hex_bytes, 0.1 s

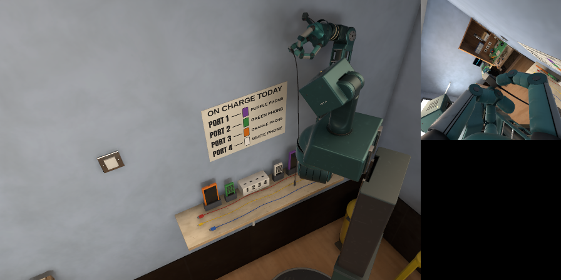R 238 501 1047, -89 24 -38, 20 97 13, 26, tips 0 30 106, 17 10 137, -13 8 137. Base. Camera 1285, -8 65 76, 99 12 0

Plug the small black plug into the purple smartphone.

79D7B57E07FA7FC7D5EC8800800800800800800800800800800800800
